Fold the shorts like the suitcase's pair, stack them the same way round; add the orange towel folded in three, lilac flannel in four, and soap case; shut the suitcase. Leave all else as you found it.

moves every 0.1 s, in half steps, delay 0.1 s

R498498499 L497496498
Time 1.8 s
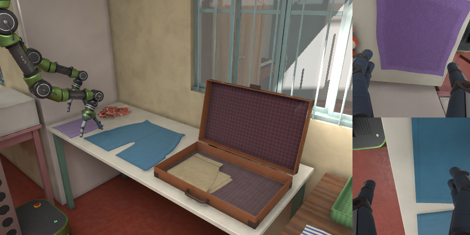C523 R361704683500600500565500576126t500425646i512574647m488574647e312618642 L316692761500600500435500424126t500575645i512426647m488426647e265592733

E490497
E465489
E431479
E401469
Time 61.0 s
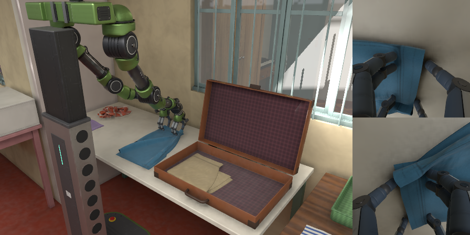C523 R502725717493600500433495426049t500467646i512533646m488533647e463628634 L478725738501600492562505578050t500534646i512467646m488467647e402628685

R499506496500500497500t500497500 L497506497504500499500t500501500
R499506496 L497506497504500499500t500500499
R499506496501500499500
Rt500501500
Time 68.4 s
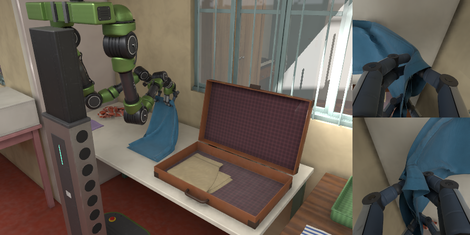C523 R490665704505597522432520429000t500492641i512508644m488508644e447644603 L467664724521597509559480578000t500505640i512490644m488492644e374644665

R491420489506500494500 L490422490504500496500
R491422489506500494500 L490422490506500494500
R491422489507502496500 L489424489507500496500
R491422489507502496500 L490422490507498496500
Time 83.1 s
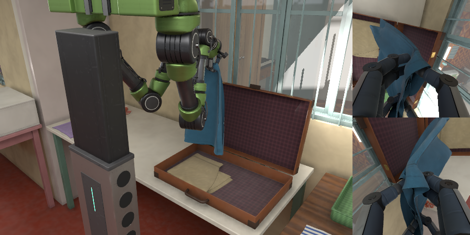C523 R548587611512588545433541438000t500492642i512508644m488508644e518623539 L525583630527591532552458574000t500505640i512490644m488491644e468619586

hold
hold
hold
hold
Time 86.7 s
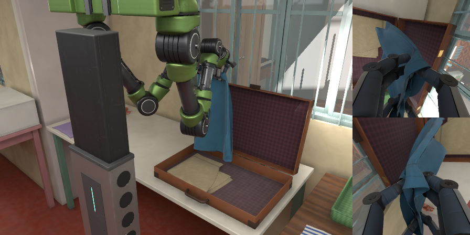C523 R558601610510590543432538437000t500492642i512508644m488508644e519627529 L535597630525592530553461575000t500505640i512490644m488492644e463622583

R506542494 L508544494
R500542494496500501500 L501544496
R496542493 L496544493497500500500
R491542489496500501500 L490544490496500501500
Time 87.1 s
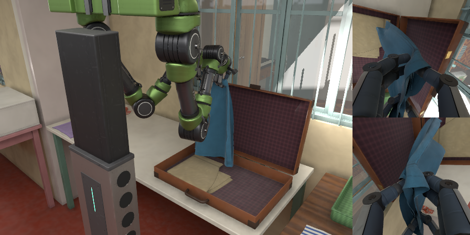C523 R559610609509591540432535436000t500492642i512508644m488508644e517629524 L536607629525593528554463575000t500505640i512490644m488492644e458625581

R487540485497500500500 L486542486494500500500
R484538482494500500500 L483540483
R482534479 L480538480494502500500
R477532477494500500500 L477536477494502500500
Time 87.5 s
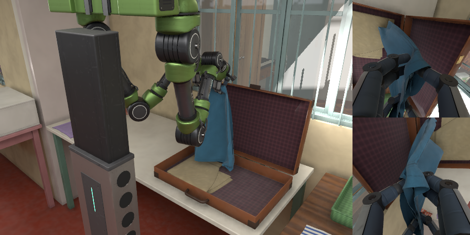C523 R557616606509592538432533435000t500492642i512508644m488508644e514631518 L534613626524594525555465576000t500505640i512490644m488492644e452627579

R476530476493500501500 L476536476493500501500
R472526475492500503500 L473532476492500503500
R469524475492500503500 L470528476492500503500
R466520475493500501500 L466524475492500503500
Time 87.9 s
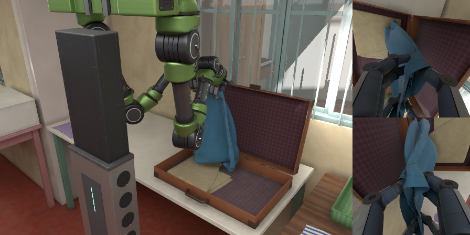C523 R552622602507594533431529433000t500492642i512508644m488508644e511632513 L529620621523595520555470578000t500505640i512490644m488492644e446630576

R465520473493500501500 L466524475493500501500
R465518473492500503500 L465522473494502503500
R465518473492500503500 L465522473494502503500
R466516475492500503500 L465522473492502503500
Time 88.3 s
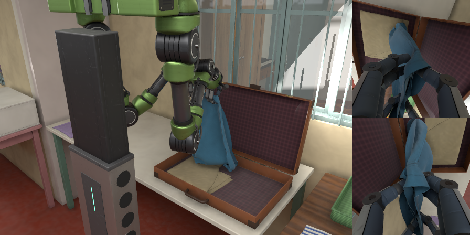C523 R546625598506595529431525432000t500492642i512508644m488508644e508633508 L524624617522596516556474578000t500505640i512490644m488492644e440632574

R467518473493500504500 L465522473492500503500
R466518472493500504500 L467522473490500504500
R466518472492500506500 L466520472492500506500
R466518472490500504500 L466520472492500506500
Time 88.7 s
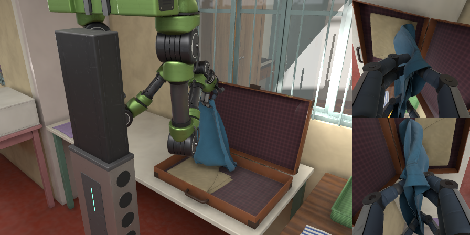C523 R540630592504597524430519431000t500492642i512508644m488508644e506634504 L517629612519598510557480580000t500505640i512490644m488491644e434633572

R466516472490500504500 L466520472492500506500
R466516472492498506500 L466520472490500504500
R467516470492498506500 L466520472490502504500
R467516470492500506500 L467518470490502504500
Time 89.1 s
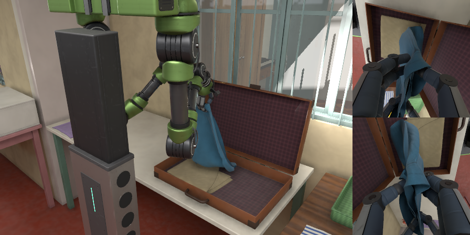C523 R535632588501598519430514430000t500492642i512508644m488508644e505634500 L512632608517598505558486580000t500504640i512490644m488491644e428634570

R469516472490500504500 L466518472492500506500i500519491
R473512476493500504500 L472514475493500504500
R479508482494500503500 L477510480494500503500
R486504489 L486504489496500501500
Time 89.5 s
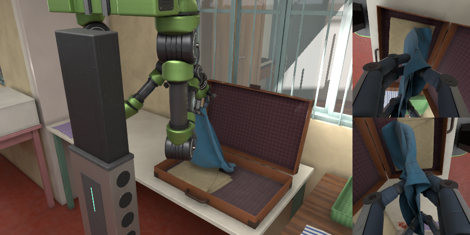C523 R530635584498599514430509429000t500492642i512508644m488508644e504634496 L507635603514599501559491581000t500504640i512490644m488491644e423634569

hold
R497498497499500501500
hold
hold
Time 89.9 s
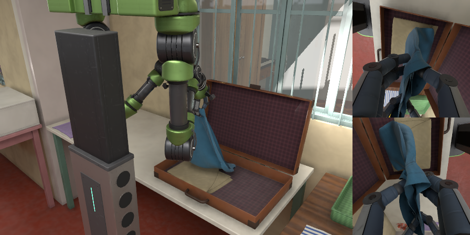C523 R529635583498599513430508429000t500492642i512508644m488508644e504634496 L506635603514599500559492581000t500504640i512490644m488491644e423634568

hold
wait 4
R494500494499500501500 L494500494499500501500
R487500487494498503500 L489502489497500503500
R479502482493498504500 L479504482493502504500
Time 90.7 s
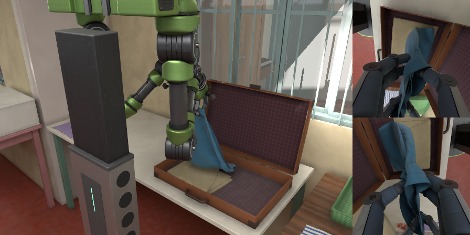C523 R528636582497599511430506429000t500492642i512508644m488508644e504634496 L505636602513599498559494581000t500504640i512490644m488491644e422634568

R473502476490498507500 L473504476489502506500
R470504473487500507500 L469506472487502507500
R469504472487500507500 L469506472487500507500
R469504472487500507500 L467508473489500509500
